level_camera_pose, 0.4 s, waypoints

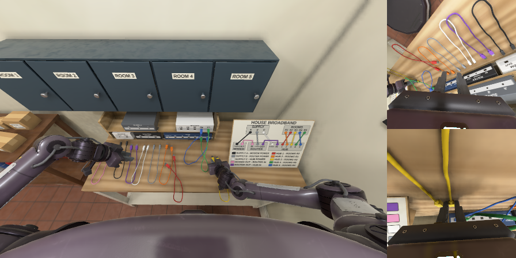R 127 752 336, -12 67 73, -99 0 -16, 14. L -316 585 282, 33 89 32, -70 0 71, 24. Base. Head 0 52. Camera 768, 0 79 61, 100 0 0
R532688334488567573401500484014 L421646320533589532430500571024 B500500500 E500500

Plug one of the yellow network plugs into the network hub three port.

R531682333488567573401500484000
